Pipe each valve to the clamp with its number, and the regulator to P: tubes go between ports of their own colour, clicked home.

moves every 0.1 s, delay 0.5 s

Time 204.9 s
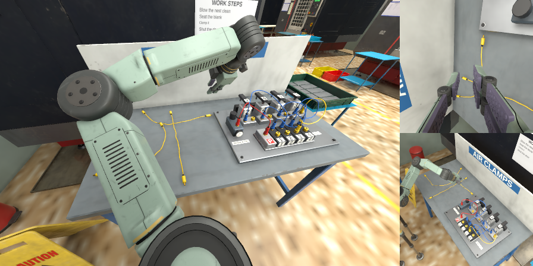C545 R511563385473578557518562424023e451535307 E496544

R458525523481532513500
R458526523482533511500
R454531525483534510500
R455534526486533508500
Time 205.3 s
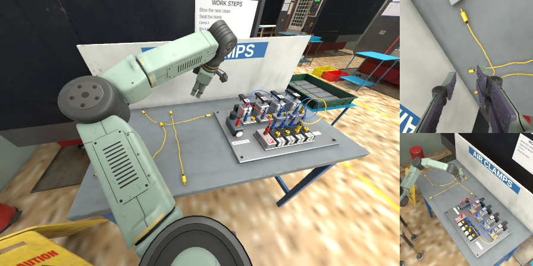C545 R496570393469585544470535411039e449538308 E496544

R461535522490528506500
R470533517493521505500
R481528510496515504500
R491521506498509502500
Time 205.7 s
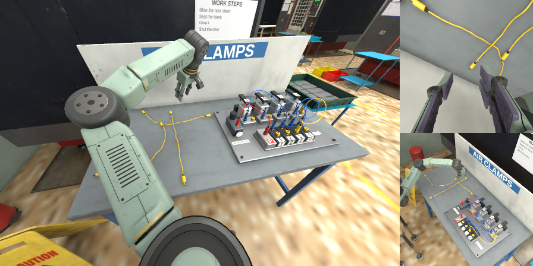C545 R478581403472591532428503431045e447544309 E496544

R497512502499505501500
hold
hold
R500499500
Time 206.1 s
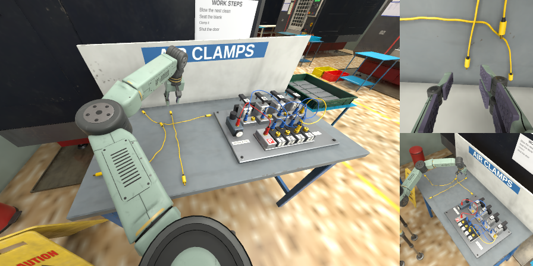C545 R462596411476593528408488462045e444553311 E496544

hold
R499501501501500501479
R496507506505500505500
R493515511509500508500
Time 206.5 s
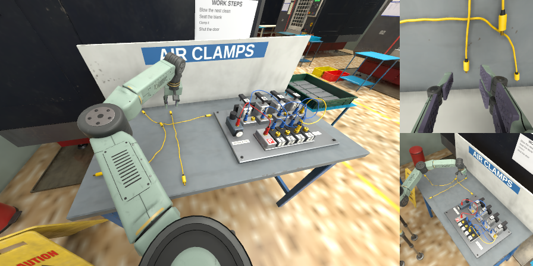C545 R460600412477593528406486468045e443556311 E496544

R493523512511502510500e491512496
R494526510511503509500
R496524507507503505500
R497519505
R497514503
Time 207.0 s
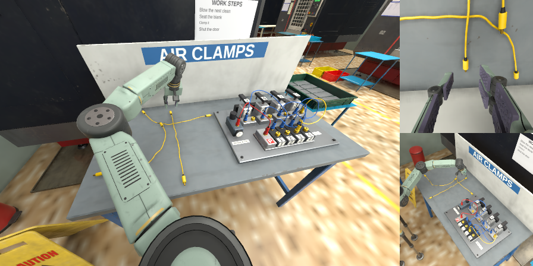C545 R460601413474591531407484467041e443556311 E496544

R499510502
R499506500
R500503500500500500476
hold
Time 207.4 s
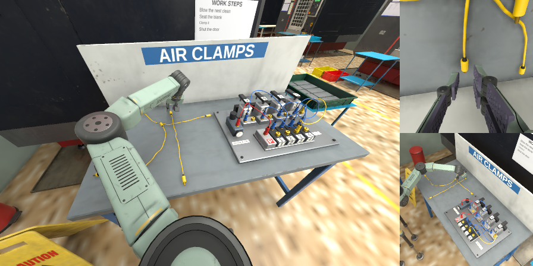C545 R457611417465583544408478468024e439561309 E496544

hold
hold
hold
hold
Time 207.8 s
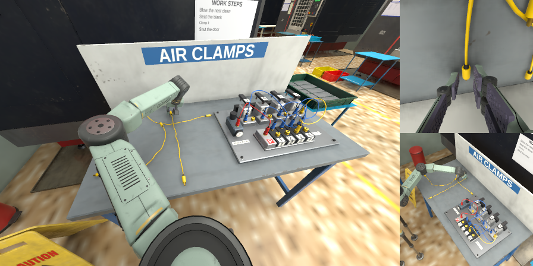C545 R456616418465583544408478468024e439564310 E496544

hold
hold
R500499500
R500495500
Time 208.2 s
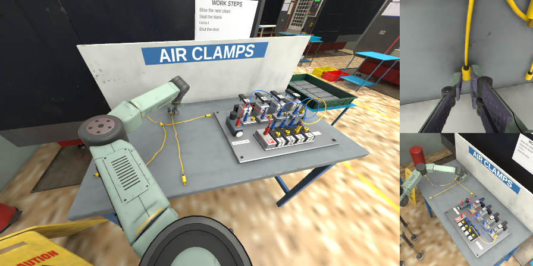C545 R456616418465583544408478468013e439564310 E496544

R500489500
R500482500
R500481500
R500487500
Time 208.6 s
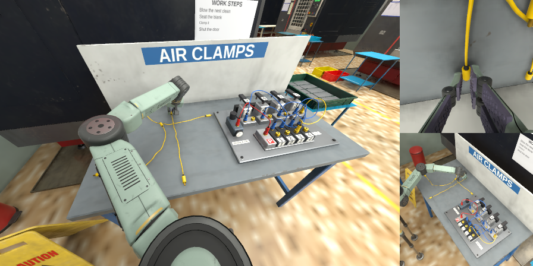C545 R456616418465583544408478468012e439564310 E496544

hold
hold
R500499500500499500500
R503491498498492497500
